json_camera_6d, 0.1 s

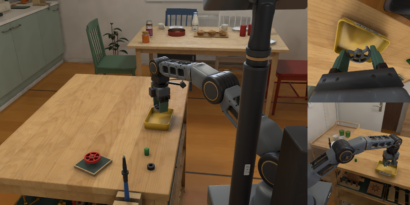R 30 16 1409, 2 89 45, 36 42 -84, 58. Base. Camera 1579, -2 -90 -44
{"arm": {"position": [0.030, 0.016, 1.409], "rotation": [0.934, -0.178, 0.309, 0.356, 0.417, -0.836], "gripper": 0.058}, "base": [0.000, 0.000, 0.000]}

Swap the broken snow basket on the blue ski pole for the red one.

{"arm": {"position": [0.025, 0.029, 1.411], "rotation": [0.934, -0.178, 0.310, 0.357, 0.417, -0.836], "gripper": 0.048}, "base": [0.000, 0.000, 0.000]}
